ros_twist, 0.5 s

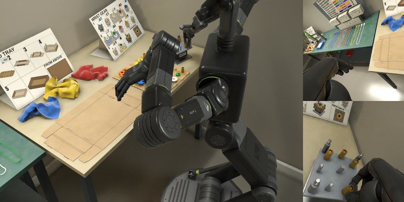R 249 -641 111, 6 -2 -100, 58 -82 5, 3, tips 15 33 124, 16 58 126, 7 45 65, -10 42 58, -21 41 52. L 276 239 387, 0 1 -100, -94 -34 0, 96, tips 15 12 123, 21 -106 124, 4 -106 125, -13 -107 122, -28 -104 102. Base. Camera -34 1056 1069, 23 -74 -64, -96 -27 -3

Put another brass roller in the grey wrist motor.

right_twist: {linear: {x: -0.001, y: 0.000, z: 0.004}, angular: {x: 0.00, y: 0.00, z: 0.00}}
right_gripper: {position: 0.006}
right_thumb: {thumb_x: -0.002, thumb_y: -0.017, thumb_z: 0.004}
right_index: {index_x: -0.003, index_y: 0.017, index_z: 0.004}
right_middle: {middle_x: -0.001, middle_y: 0.000, middle_z: 0.000}
right_ring: {ring_x: 0.000, ring_y: 0.000, ring_z: 0.000}
right_little: {little_x: 0.000, little_y: 0.000, little_z: 0.000}
left_twist: {linear: {x: 0.000, y: 0.000, z: 0.000}, angular: {x: 0.00, y: 0.00, z: 0.00}}
left_gripper: {position: 0.096}
left_thumb: {thumb_x: 0.000, thumb_y: 0.000, thumb_z: 0.000}
left_index: {index_x: 0.000, index_y: 0.000, index_z: 0.000}
left_middle: {middle_x: 0.000, middle_y: 0.000, middle_z: 0.000}
left_ring: {ring_x: 0.000, ring_y: 0.000, ring_z: 0.000}
left_little: {little_x: 0.000, little_y: 0.000, little_z: 0.000}
cmd_vel: {linear: {x: 0.000, y: 0.000}, angular: {z: 0.000}}
